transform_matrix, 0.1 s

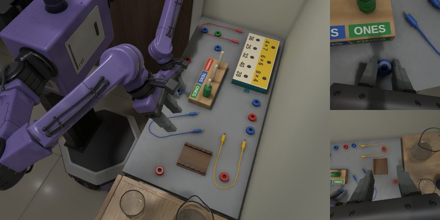R 518 -202 355, 56 7 -83, 12 -99 0, 48. L 431 122 20, 48 -16 -86, -32 -95 0, 31. Camera 629 -547 974, -19 49 -85, 93 38 1
right matrix: 0.823 0.119 0.556 0.518 0.098 -0.993 0.067 -0.202 0.560 0.000 -0.828 0.355; gripper: 0.048
left matrix: 0.817 -0.321 0.478 0.431 -0.276 -0.947 -0.164 0.122 0.506 0.002 -0.863 0.020; gripper: 0.031

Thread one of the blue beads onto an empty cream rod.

left matrix: 0.819 -0.317 0.479 0.433 -0.272 -0.948 -0.162 0.123 0.505 0.002 -0.863 0.028; gripper: 0.000
